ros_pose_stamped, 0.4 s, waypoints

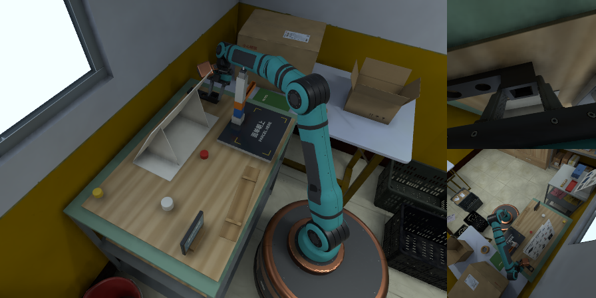R 779 -364 37, 1 53 -85, -100 2 0, 48. Base. Camera 297 618 959, 25 -58 -78, -90 -43 4
pose: {position: {x: 0.7791, y: -0.3636, z: 0.0369}, orientation: {x: -0.672, y: 0.687, z: 0.194, w: 0.197}}
gripper: {position: 0.0477}
base: {forward: 0.0000, left: 0.0000, turn_left: 0.000}

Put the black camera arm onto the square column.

pose: {position: {x: 0.7786, y: -0.3629, z: 0.0581}, orientation: {x: -0.672, y: 0.687, z: 0.194, w: 0.197}}
gripper: {position: 0.0385}
base: {forward: 0.0004, left: 0.0003, turn_left: 0.000}
